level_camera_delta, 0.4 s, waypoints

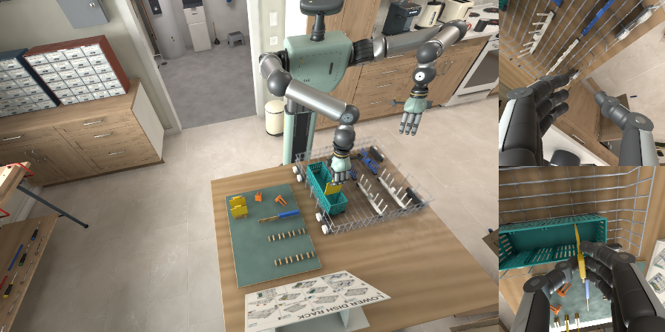R 307 813 602, 3 99 -13, 20 -13 -97, 3, tips 0 -12 145, 23 6 147, 0 9 147, -23 7 146. L 659 713 793, 2 96 -28, 60 21 77, 35, tips 0 27 145, 23 -26 146, 0 -26 146, -23 -26 147. Base. Camera 1014, -7 75 66, 100 10 0

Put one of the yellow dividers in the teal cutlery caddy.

R500555498500500500497t500512495i500494498m500491496r500495498 L500500500500500500501t500500500i500500500m500500500r500500500 B500500500
